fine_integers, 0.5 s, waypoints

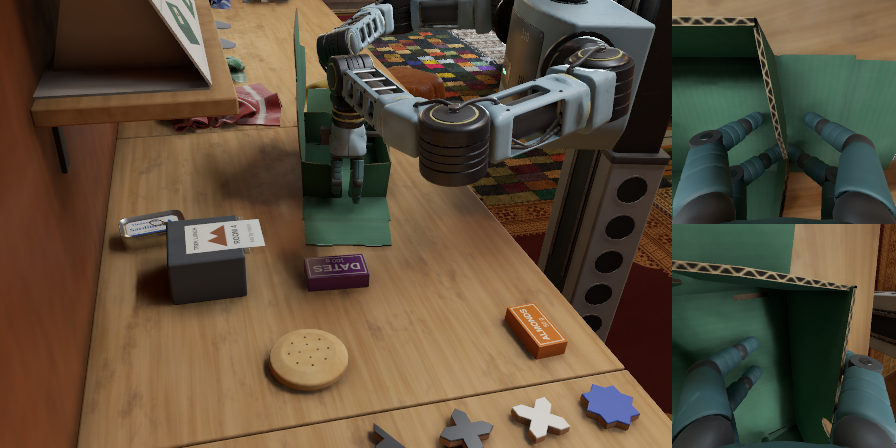R 373 -86 829, -33 5 -94, -94 6 34, 51, tips 18 -34 131, 19 33 131, -19 34 131, -19 -33 131. L 431 96 828, 0 0 -100, -1 100 0, 40, tips 19 28 131, 19 -28 131, -19 -6 125, -19 8 126. Base. Camera 486 1124 1396, -3 -85 -53, -100 2 3
37348,-8644,82920,19762,-21211,-3893,5099,1823,-3385,13097,1857,3334,13120,-1857,3387,13146,-1857,-3342,13107,43131,9572,82792,-100,31395,-29,4004,1868,2784,13119,1857,-2840,13082,-1857,-629,12532,-1857,792,12585,0,0,0

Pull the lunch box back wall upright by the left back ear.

37044,-8625,82289,19574,-21122,-4348,5266,1853,-3489,13202,1857,3301,13125,-1857,3213,13137,-1857,-3316,13079,43291,9537,82683,-121,31433,-15,1113,1868,998,12848,1857,-1640,12782,-1857,305,12059,-1857,-266,12042,17,5,-1
